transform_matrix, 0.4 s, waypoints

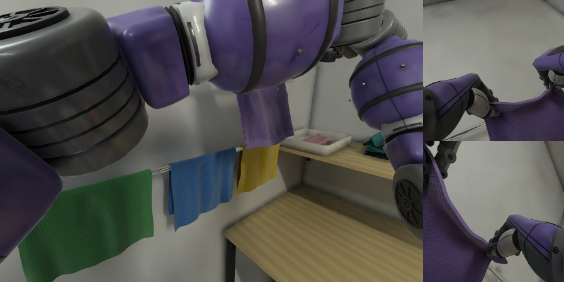R 740 -208 1482, 84 23 -49, 41 34 85, 0, tips 15 37 126, 24 50 125, 4 48 126, -10 43 56. L 615 -85 1483, 84 22 -49, -40 -34 -85, 0, tips 13 -38 126, 25 -48 125, 5 -50 126, -10 -43 56. Base. Head 0 15. Camera 166 0 1397, 97 0 -26, 0 -100 0
right matrix: -0.360 0.405 0.840 0.740 0.912 0.343 0.225 -0.208 -0.197 0.847 -0.493 1.482; gripper: 0.000; thumb: 0.015 0.037 0.126; index: 0.024 0.050 0.125; middle: 0.004 0.048 0.126; ring: -0.010 0.043 0.056
left matrix: 0.358 -0.404 0.842 0.615 -0.912 -0.343 0.224 -0.085 0.198 -0.848 -0.492 1.483; gripper: 0.000; thumb: 0.013 -0.038 0.126; index: 0.025 -0.048 0.125; middle: 0.005 -0.050 0.126; ring: -0.010 -0.043 0.056
base: 0.000 0.000 0.000
head: 0.001 0.262

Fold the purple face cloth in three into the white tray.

right matrix: -0.368 0.434 0.822 0.756 0.905 0.372 0.208 -0.211 -0.216 0.820 -0.530 1.471; thumb: 0.017 0.063 0.117; index: 0.021 0.042 0.122; middle: 0.005 0.039 0.121
left matrix: 0.366 -0.433 0.824 0.629 -0.905 -0.372 0.206 -0.090 0.217 -0.821 -0.528 1.472; thumb: 0.017 -0.061 0.118; index: 0.021 -0.039 0.121; middle: 0.006 -0.041 0.121
head: 0.001 0.264
